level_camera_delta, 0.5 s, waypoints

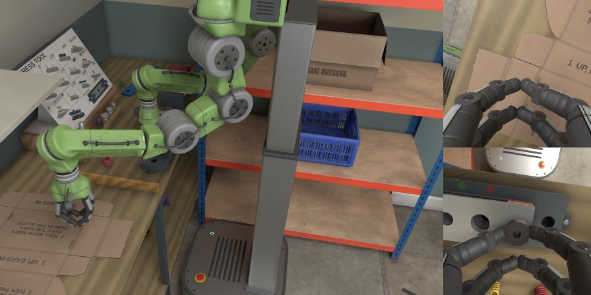R -231 897 1189, 0 100 0, -2 0 -100, 21, tips 18 -18 146, 18 19 146, -18 6 142, -18 -5 142. L -364 835 746, 0 100 0, -97 0 -23, 0, tips 18 10 146, 18 -3 146, -18 -6 146, -18 7 146. Base. Camera 985, 2 62 79, 100 -3 0

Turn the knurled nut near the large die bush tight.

R510500516499626501485t500519492i500471487m500486493r500514493 L500500499500500501500t500498500i500503498m500504499r500496499 B500500500
